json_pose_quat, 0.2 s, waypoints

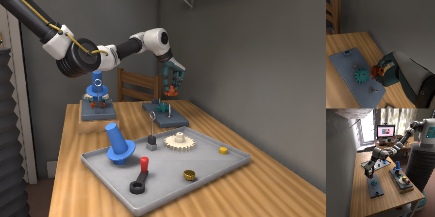R 576 -476 129, 0 0 -100, 92 -40 0, 22, tips 14 28 124, 24 65 125, 6 66 125, -10 43 56, -22 42 51. Base. Camera -398 -825 354, 89 35 -29, 38 -93 4
{"arm": {"position": [0.576, -0.476, 0.129], "rotation": [0.001, 0.837, 0.547, -0.002], "gripper": 0.022, "thumb": [0.014, 0.028, 0.124], "index": [0.024, 0.065, 0.125], "middle": [0.006, 0.066, 0.125], "ring": [-0.010, 0.043, 0.056], "little": [-0.022, 0.042, 0.051]}, "base": [0.000, 0.000, 0.000]}

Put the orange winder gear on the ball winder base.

{"arm": {"position": [0.594, -0.462, 0.131], "rotation": [0.000, 0.805, 0.594, -0.002], "gripper": 0.007, "thumb": [0.019, 0.062, 0.110], "index": [0.021, 0.048, 0.119], "middle": [0.005, 0.049, 0.117], "ring": [-0.010, 0.044, 0.056]}}
